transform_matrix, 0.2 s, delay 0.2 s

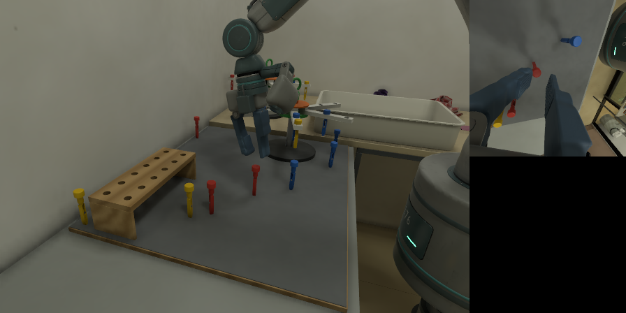R 529 6 136, -23 10 -97, -89 39 25, 28. Base. Camera 485 648 409, 15 -90 -41, -98 -18 3
matrix: -0.403 -0.885 -0.232 0.529 -0.915 0.389 0.104 0.006 -0.002 0.254 -0.967 0.136; gripper: 0.028
base: 0.000 0.000 0.000

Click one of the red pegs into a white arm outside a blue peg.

matrix: -0.403 -0.885 -0.232 0.532 -0.915 0.389 0.103 0.006 -0.001 0.254 -0.967 0.116
